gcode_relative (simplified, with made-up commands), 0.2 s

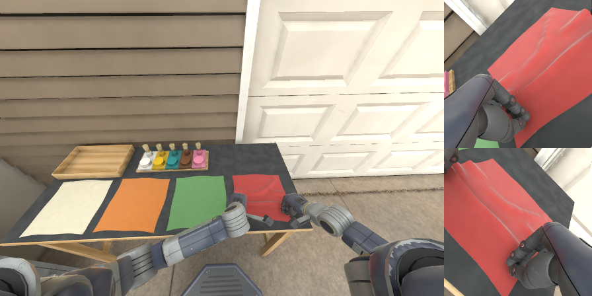R 355 -291 15, -1 3 -100, 98 21 0, 0, tips 15 43 124, 24 50 126, 6 52 125, -10 42 60, -21 41 55. L 366 -93 15, 0 -3 -100, -98 21 0, 0, tips 12 -42 123, 23 -46 124, 6 -54 125, -10 -41 61, -21 -40 55. Base. Camera 113 -5 673, 70 -3 -72, -4 -100 0

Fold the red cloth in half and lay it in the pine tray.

T1 G91 G1 X0.0 Y0.1 Z-2.0
T1 M100 (thumb) 1.5 10.6 -4.2
T1 M100 (index) -2.2 -6.8 -2.2
T1 M100 (middle) 0.3 -5.5 -2.5
T2 G91 G1 X0.1 Y0.0 Z-1.2
T2 M100 (thumb) 2.0 -15.0 -7.0
T2 M100 (index) -3.0 7.5 -3.2
T2 M100 (middle) -1.0 6.2 -4.1
T2 M100 (ring) 0.2 -1.6 -2.3
T2 M100 (little) 0.0 -1.7 -2.8
